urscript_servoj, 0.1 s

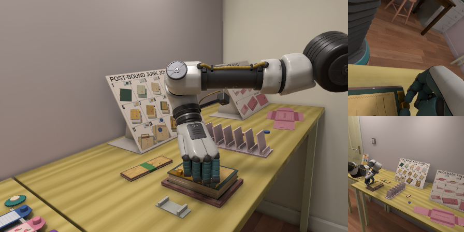R joints 40 22 50 51 -105 -108, 482 -338 813, 0 0 -100, -16 99 0, 2, tips 17 33 106, 19 58 108, 6 44 73, -10 40 65, -21 39 58. Torso joints 393. Base. Camera 587 124 1092, -9 -96 -25, -99 10 -5
servoj([0.6984, 0.3828, 0.8754, 0.8972, -1.8273, -1.8814])
rq_move(249)
set_thumb([0.017, 0.033, 0.106])
set_index([0.019, 0.058, 0.108])
set_middle([0.006, 0.044, 0.073])
set_ring([-0.010, 0.040, 0.065])
set_little([-0.021, 0.039, 0.058])
set_torso([0.393])
set_base([0.000, 0.000, 0.0000])

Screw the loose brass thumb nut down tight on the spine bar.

servoj([0.5159, 0.4530, 1.1502, 1.0398, -1.6557, -1.4833])
rq_move(255)
set_thumb([0.020, 0.056, 0.091])
set_index([0.023, 0.036, 0.091])
set_middle([0.006, 0.044, 0.070])
set_ring([-0.010, 0.040, 0.062])
set_little([-0.020, 0.039, 0.055])
set_base([0.000, 0.000, 0.0001])
